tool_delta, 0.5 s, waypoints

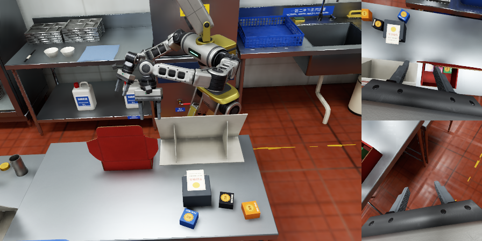R -396 913 1476, -38 84 -39, -71 0 71, 63. L -164 753 1007, 0 93 -37, -100 3 9, 63. Base. Camera 1867, -3 61 79, 100 5 0

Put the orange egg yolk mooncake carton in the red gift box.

R500500500500500500500 L562337567503503493500 B500500500
